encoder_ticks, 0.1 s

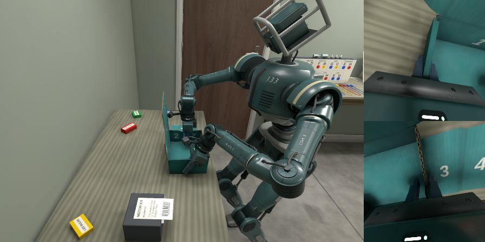R joints 66 33 -78 107 71 -94 84, 412 -104 25, -1 0 -100, -22 -97 0, 25. L joints 63 39 -83 114 41 -77 64, 476 104 22, 48 -9 -87, -22 -97 -2, 10. Torso joints 350. Base. Camera 682 750 635, -24 -84 -49, -97 26 2
2797,2423,1160,3262,2852,978,3003,25,2767,2488,1108,3347,2511,1172,2780,10,350,0,0,2048

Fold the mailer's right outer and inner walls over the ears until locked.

2797,2436,1165,3269,2860,977,2996,15,2751,2488,1093,3342,2474,1189,2790,8,349,0,0,2048
